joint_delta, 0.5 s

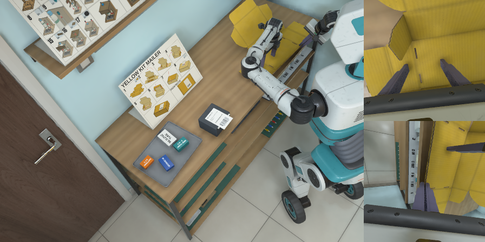R joints 114 32 -124 105 83 -47 -39, 549 -105 54, 42 19 -89, 81 38 46, 3. L joints 87 16 -90 69 83 -87 78, 570 93 17, 8 4 -100, 42 -91 0, 92. Torso joints 254. Base. Camera -531 778 1400, 56 -6 -83, -34 -93 -15

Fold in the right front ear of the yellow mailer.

R517414507545460444728498 L518477498463516503395500 B500500500
